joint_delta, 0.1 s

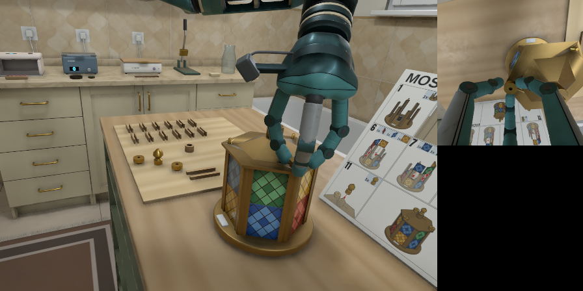R joints 54 48 49 -40 -100 -90, 335 -474 159, 0 0 -100, 87 49 0, 26, tips 0 -22 152, 18 10 152, -18 11 152. Torso joints 812. Base. Camera -6 -637 324, 68 63 -39, 70 -71 7

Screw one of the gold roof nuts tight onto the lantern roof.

R499500502500499499503t500500500i502501500m498502500 B500500500
